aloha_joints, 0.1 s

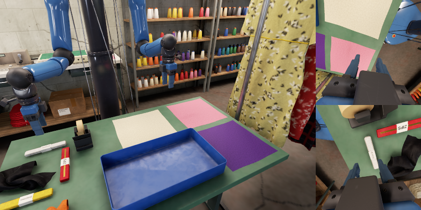R joints 34 8 90 0 -98 -111, 415 -441 108, 0 0 -100, 98 -22 0, 56. L joints -4 5 106 0 -111 -87, 459 188 177, 0 0 -100, -100 2 0, 50. Torso joints 816. Base. Camera 1188 -346 548, -73 47 -49, 54 84 -1
[-0.071, 0.088, 1.847, 0.003, -1.933, -1.520, 0.53, 0.594, 0.133, 1.573, 0.001, -1.710, -1.944, 0.60, 0.816, 0.000, 0.000, 0.000]

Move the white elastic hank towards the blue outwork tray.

[-0.019, 0.076, 1.849, 0.003, -1.923, -1.685, 0.53, 0.582, 0.156, 1.527, 0.001, -1.687, -2.028, 0.60, 0.816, 0.000, 0.000, 0.000]
